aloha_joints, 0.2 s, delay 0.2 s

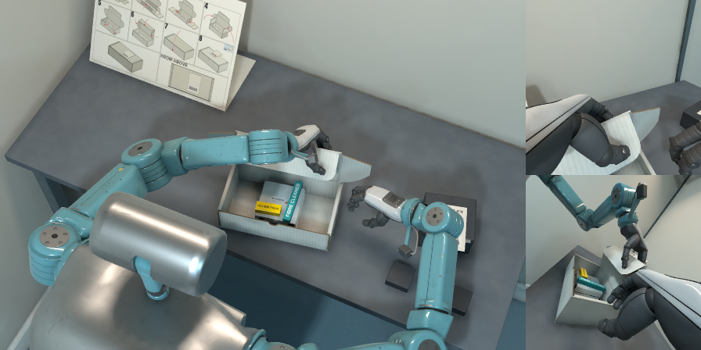R joints 65 44 -43 76 114 -73 -54, 564 -193 919, -5 41 -91, 29 88 38, 30, tips 15 24 125, 21 69 125, 4 69 125. L joints 82 5 -60 87 32 -86 90, 609 -72 988, 11 -46 -88, -97 -26 1, 31, tips 16 -22 124, 21 -67 125, 4 -68 125. Torso joints 232. Base. Camera -263 -436 2454, 45 27 -85, 50 -87 -1
[1.437, 0.081, -1.055, 1.518, 0.567, -1.506, 1.568, 0.32, 0.016, -0.022, 0.124, 0.021, -0.067, 0.125, 0.004, -0.068, 0.125, 1.141, 0.762, -0.755, 1.330, 1.982, -1.271, -0.945, 0.31, 0.015, 0.024, 0.125, 0.021, 0.069, 0.125, 0.004, 0.069, 0.125, 0.232, 0.000, 0.000, 0.000]

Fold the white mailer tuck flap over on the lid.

[1.454, 0.070, -1.037, 1.528, 0.597, -1.550, 1.573, 0.39, 0.016, -0.019, 0.124, 0.021, -0.070, 0.125, 0.004, -0.071, 0.125, 1.095, 0.816, -0.740, 1.359, 2.046, -1.124, -0.730, 0.31, 0.015, 0.025, 0.125, 0.021, 0.069, 0.125, 0.004, 0.069, 0.125, 0.232, 0.000, 0.000, 0.000]
